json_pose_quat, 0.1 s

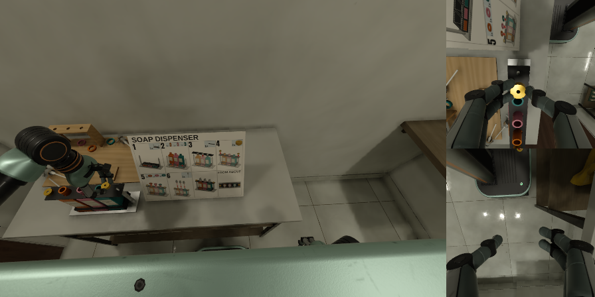R 129 -303 818, 0 0 -100, 100 0 0, 59, tips 0 -39 145, 12 38 146, -12 38 146. L 362 382 997, 0 0 -100, -100 3 0, 15, tips 0 15 145, 12 -17 146, -12 -17 147. Base. Camera 122 -3 1545, 56 -3 -83, -5 -100 0
{"right": {"position": [0.129, -0.303, 0.818], "rotation": [0.002, 0.707, 0.707, 0.000], "gripper": 0.059, "thumb": [0.000, -0.039, 0.145], "index": [0.012, 0.038, 0.146], "middle": [-0.012, 0.038, 0.146]}, "left": {"position": [0.362, 0.382, 0.997], "rotation": [0.002, 0.698, -0.716, -0.001], "gripper": 0.015, "thumb": [0.000, 0.015, 0.145], "index": [0.012, -0.017, 0.146], "middle": [-0.012, -0.017, 0.147]}, "base": [0.000, 0.000, 0.000]}

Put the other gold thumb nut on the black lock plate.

{"right": {"gripper": 0.060, "index": [0.012, 0.039, 0.147], "middle": [-0.012, 0.039, 0.147]}, "left": {"position": [0.362, 0.383, 0.991], "gripper": 0.000, "thumb": [0.000, 0.003, 0.140], "index": [0.012, -0.007, 0.143], "middle": [-0.012, -0.006, 0.143]}}
